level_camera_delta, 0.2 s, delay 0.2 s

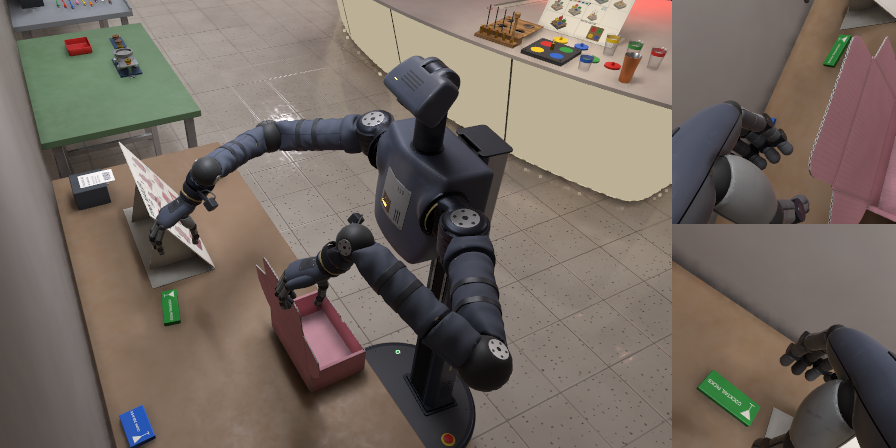R -389 1007 1112, 0 100 0, -91 0 -41, 73, tips 15 3 124, 21 91 125, 4 91 126, -13 91 122, -28 92 108. L -44 901 831, 0 100 -1, 97 0 -24, 40, tips 15 -20 124, 21 -75 126, 4 -75 126, -12 -75 122, -27 -77 109. Base. Camera 2045, 2 64 77, 100 -3 0

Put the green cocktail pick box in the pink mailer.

R456575481500514501499t500500500i500500501m500500500r500500500l500500500 L500500500500500500501t500500500i500500500m500500500r500499500l500500500 B500500500
